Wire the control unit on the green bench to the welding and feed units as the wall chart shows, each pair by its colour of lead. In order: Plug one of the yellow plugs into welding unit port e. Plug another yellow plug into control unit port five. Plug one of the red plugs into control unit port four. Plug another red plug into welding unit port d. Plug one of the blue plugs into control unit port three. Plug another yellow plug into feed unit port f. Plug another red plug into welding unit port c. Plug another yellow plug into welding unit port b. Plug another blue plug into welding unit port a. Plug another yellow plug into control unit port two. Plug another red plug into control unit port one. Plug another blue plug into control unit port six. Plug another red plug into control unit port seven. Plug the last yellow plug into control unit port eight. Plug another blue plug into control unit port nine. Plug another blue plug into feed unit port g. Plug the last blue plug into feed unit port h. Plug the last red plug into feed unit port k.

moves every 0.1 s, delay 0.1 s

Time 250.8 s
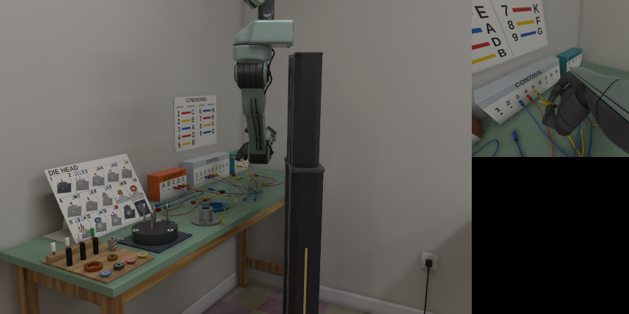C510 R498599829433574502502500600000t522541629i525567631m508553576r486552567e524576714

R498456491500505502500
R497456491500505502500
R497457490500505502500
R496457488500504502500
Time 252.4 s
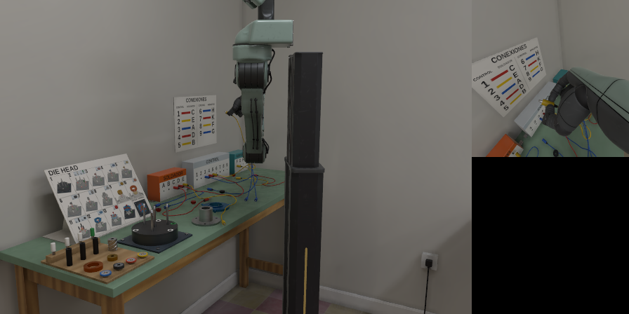C510 R490541807432571518526500597000t522541629i525567631m508553576r486552567e520574717

R500500500
hold
hold
hold
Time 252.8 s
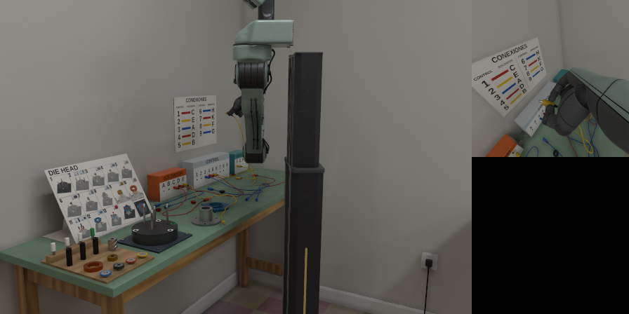C510 R490541807432571518526500597000t522541629i525567631m508553576r486552567e520574717

hold
hold
hold
hold
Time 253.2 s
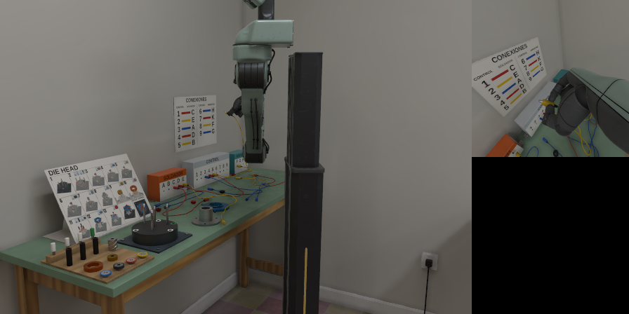C510 R490541807432571518526500597000t522541629i525567631m508553576r486552567e520574717

hold
hold
hold
hold
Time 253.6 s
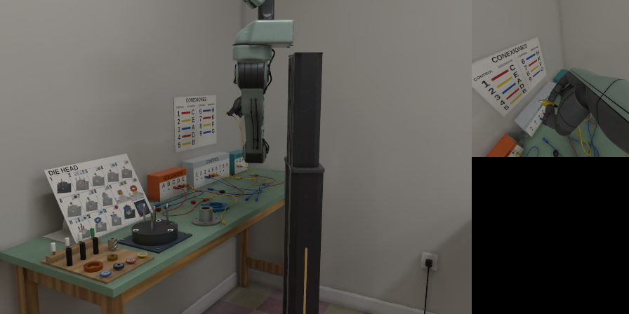C510 R490541807432571518526500597000t522541629i525567631m508553576r486552567e520574717

hold
hold
hold
hold
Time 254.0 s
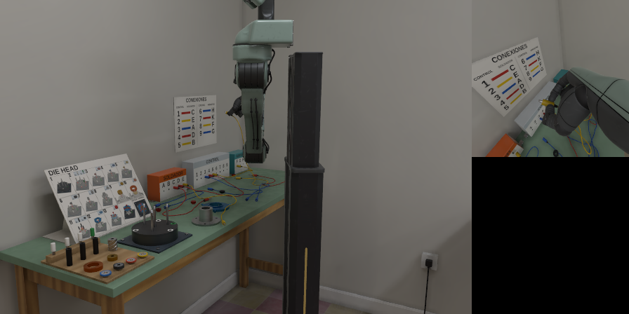C510 R490541807432571518526500597000t522541629i525567631m508553576r486552567e520574717

hold
hold
hold
hold
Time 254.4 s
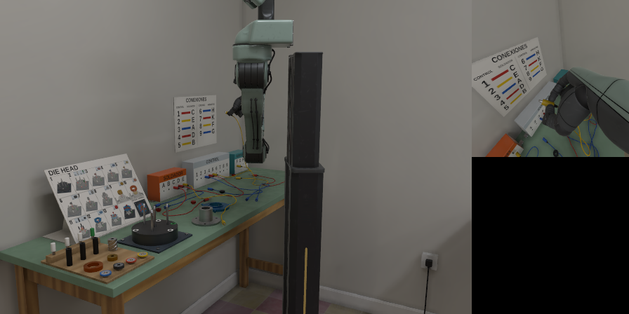C510 R490541807432571518526500597000t522541629i525567631m508553576r486552567e520574717

hold
hold
hold
hold
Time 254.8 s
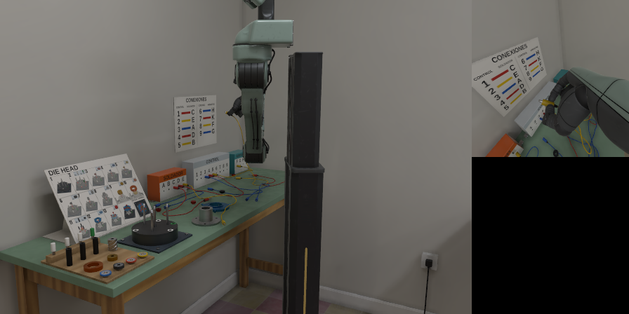C510 R490541807432571518526500597000t522541629i525567631m508553576r486552567e520574717

R500501498
R499510490
R497521480
R495531471501502498500
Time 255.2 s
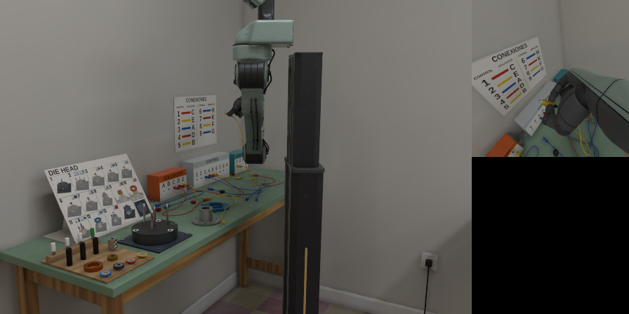C510 R490544804432571518526500597000t522541629i525567631m508553576r486552567e519578712

R494536465502503496500
R492538463502504495500
R490538464502505494500
R488539466502506494500
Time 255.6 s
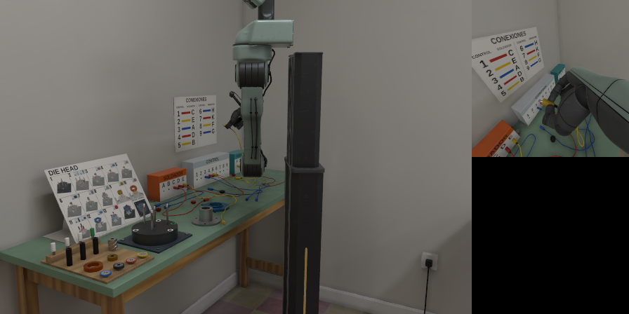C510 R487560789438574524531495595000t522541629i525567631m508553576r486552567e515588687

R486539467502506493500
R483538469502506492500
R481536471502506492500
R479534474503505493500
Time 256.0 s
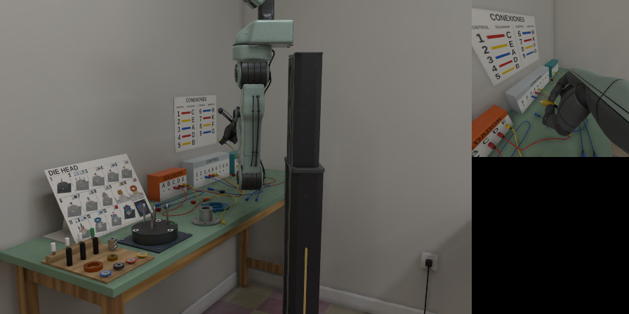C510 R481577775449580532539488591000t522541629i525567631m508553576r486552567e514592660

R479531478502505493500
R478529481502505494500
R477527484502505494500
R476527485501505494500
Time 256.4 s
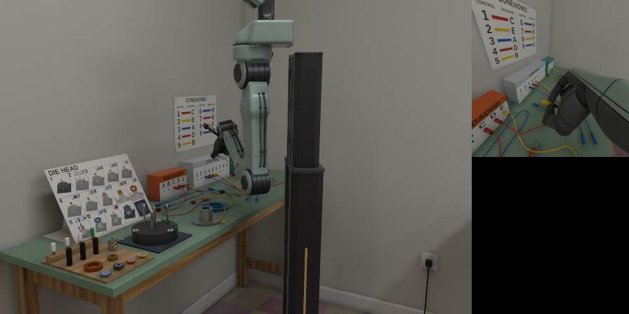C510 R472591766461583539545480587000t522541629i525567631m508553576r486552567e521591648

R474529486500506494500
R471531487501506493500
R468532489501505493500
R464535492501505493500
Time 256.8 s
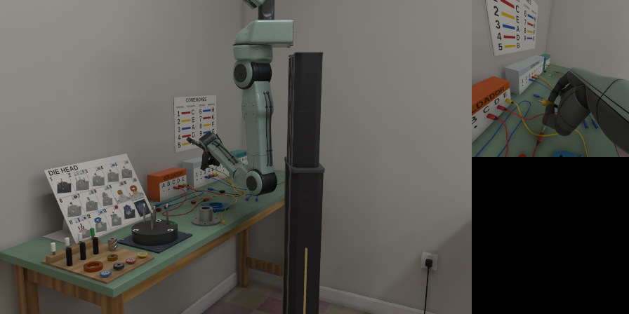C510 R460604760473586544550474582000t522541629i525567631m508553576r486552567e522591652

R461536497500505493500
R461536504500505493500
R464533509500504494500
R470529510499503496500
